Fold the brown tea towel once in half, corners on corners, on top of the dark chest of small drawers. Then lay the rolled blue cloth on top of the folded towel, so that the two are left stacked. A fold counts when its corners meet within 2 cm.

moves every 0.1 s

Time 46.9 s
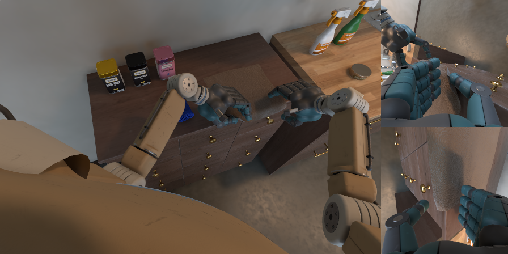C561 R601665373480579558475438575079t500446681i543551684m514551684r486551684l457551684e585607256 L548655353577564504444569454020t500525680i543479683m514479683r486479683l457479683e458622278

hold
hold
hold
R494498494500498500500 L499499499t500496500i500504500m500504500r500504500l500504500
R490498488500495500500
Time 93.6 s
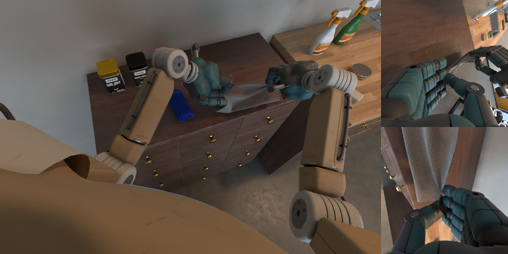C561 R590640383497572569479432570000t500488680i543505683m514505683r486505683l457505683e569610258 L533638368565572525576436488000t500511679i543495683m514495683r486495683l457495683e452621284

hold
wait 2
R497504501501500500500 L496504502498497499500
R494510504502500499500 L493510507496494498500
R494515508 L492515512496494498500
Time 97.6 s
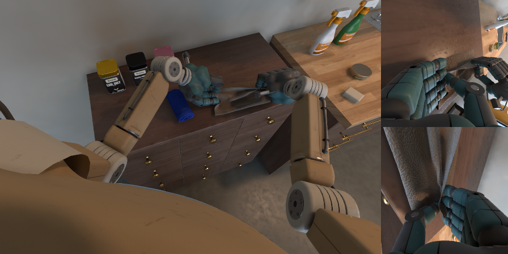C561 R587656392498570572478430568000t500488680i543505683m514505683r486505683l457505683e568607263 L528655381564572528574433501000t500511679i543495683m514495683r486495683l457495683e446619291

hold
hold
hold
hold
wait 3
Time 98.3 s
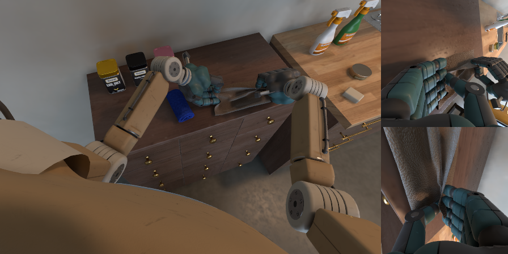C561 R587656392498570572478430568000t500488680i543505683m514505683r486505683l457505683e568607263 L528655381564572528574433501000t500511679i543495683m514495683r486495683l457495683e446619291

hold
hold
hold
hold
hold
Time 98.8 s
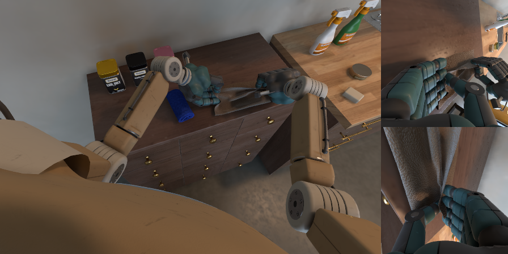C561 R587656392498570572478430568000t500488680i543505683m514505683r486505683l457505683e568607263 L528655381564572528574433501000t500511679i543495683m514495683r486495683l457495683e446619291

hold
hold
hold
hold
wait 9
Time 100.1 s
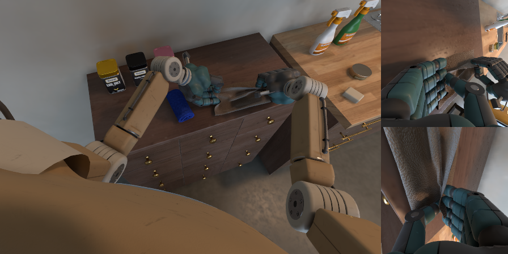C561 R587656392498570572478430568000t500488680i543505683m514505683r486505683l457505683e568607263 L528655381564572528574433501000t500511679i543495683m514494683r486494683l457495683e446619291

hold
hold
L500498499
hold
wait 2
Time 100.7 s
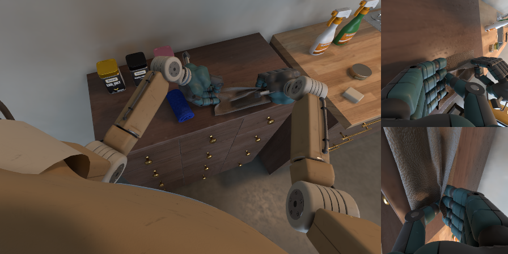C561 R587656392498570572478430568000t500488680i543505683m514505683r486505683l457505683e568607263 L528655381564572528574433501000t500511679i543495683m514494683r486494683l457495683e446619291

hold
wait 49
R499498501
R499498505 L501498499
R498498507 L501498500
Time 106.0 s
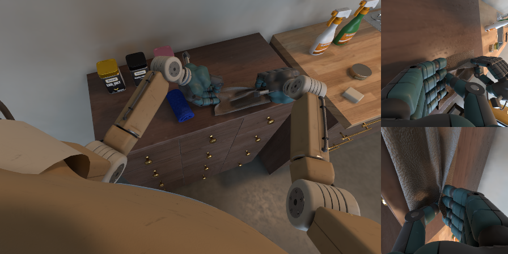C561 R586656393498570572478430568000t500488680i543505683m514505683r486505683l457505683e568606264 L528655381564572528574433501000t500511679i543495683m514494683r486494683l457495683e446619291

R499497507 L501498501
R499498505
R499498503 L501498499
R499497501
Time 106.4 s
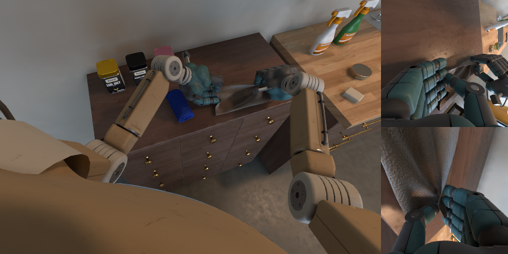C561 R586656396498570572478430568000t500488680i543505683m514505683r486505683l457505683e569604267 L528655382564572527574433501000t500511679i543495683m514494683r486494683l457495683e446619291

hold
R500498498
hold
hold
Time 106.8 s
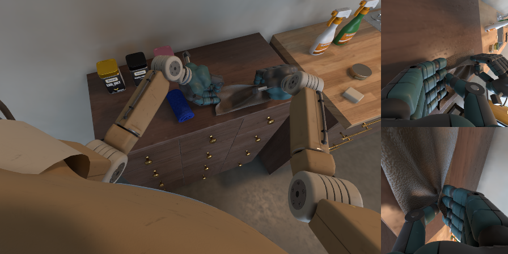C561 R586656397498570572478430568000t500488680i543505683m514505683r486505683l457505683e569604267 L528655382564572528574433501000t500511679i543494683m514494683r486494683l457495683e446619291

hold
hold
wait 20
R501498495
R502498493
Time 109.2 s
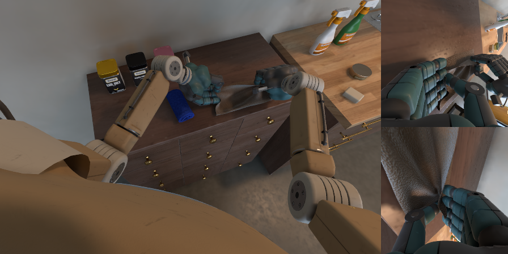C561 R586656396498570572478430568000t500488680i543505683m514505683r486505683l457505683e568604267 L528655382564572528574433501000t500511679i543494683m514494683r486494683l457495683e446619291

R502498492
R502498493
R501498495
L500498499
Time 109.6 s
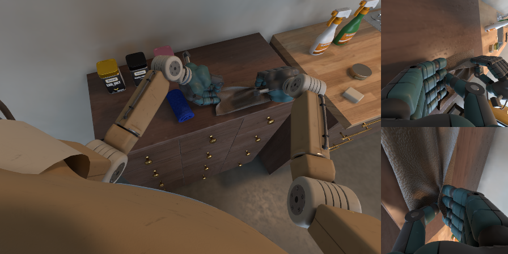C561 R587656394498570572478430568000t500488680i543505683m514505683r486505683l457505683e568605265 L528655382564572528574433501000t500511679i543494683m514494683r486494683l457495683e446619292

hold
hold
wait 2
R500497498t500529483i500487494m500487494r500487494l500487494 Lt500474486r500513494
R500496499t500518490i500496497m500496497r500496497l500496497 L501497498t500485492i500503497m500504497r500504497l500503497
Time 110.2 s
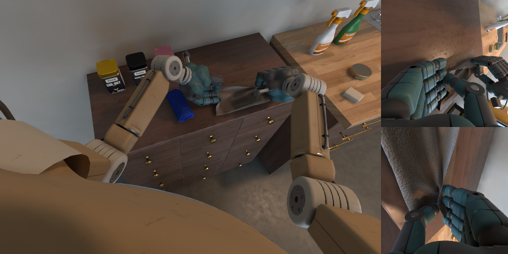C561 R586656394498570572478430568000t500488680i543505683m514505683r486505683l457505683e568605265 L528654382564572528574433501000t500511679i543494683m514494683r486494683l457495683e446619292

R500496500t500495497i500514500m500508499r500508499l500514500 L500496498t500507499i500486499m500492499r500492499l500486499
R499495500t500479500i500522500m500526501r500527501l500522500 L500495499t500523502i500477500m500475500r500475500l500477500
R499495500t500476501i500519500m500524501r500524501l500519500 L500496499t500526502i500481500m500476500r500476500l500481500
R499494501t500477501i500518500m500519500r500519500l500518500 L501496498t500523502i500483500m500481500r500481500l500483500
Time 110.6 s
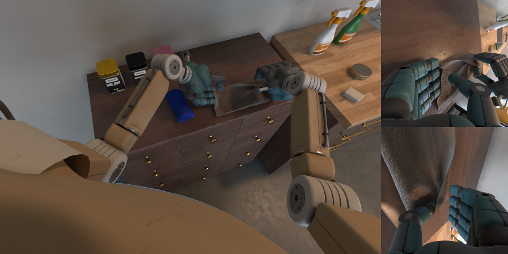C561 R586655395498570572478430568020t500477680i543523684m514523684r486523684l457523684e568605265 L528653382564572528574433501021t500523679i543476683m514476683r486476683l457476683e446619292

R500495500t500487501i500509500l500509500 L501496498t500513501i500492500m500491500r500491500l500492500
R500495500t500492500m500505500r500505500 L500496498t500506500l500495500
R500496500t500494501 L500497498t500502500
R500496500t500494501 L500496498l500498500
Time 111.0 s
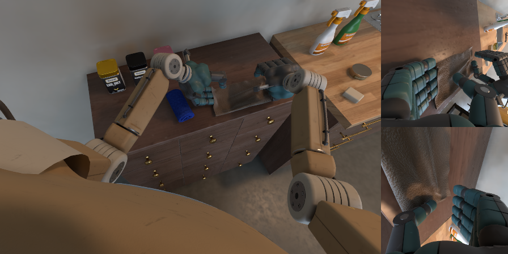C561 R586653396498570572478430568040t500466680i543532684m514532684r486532684l457532684e568604266 L528652382564572528574433501041t500535680i543468683m514468683r486468683l457468683e446619292

R499495500
R499495500 L500495499
R499495500 L501495499l500500501
R500495500t500501500 L501495499
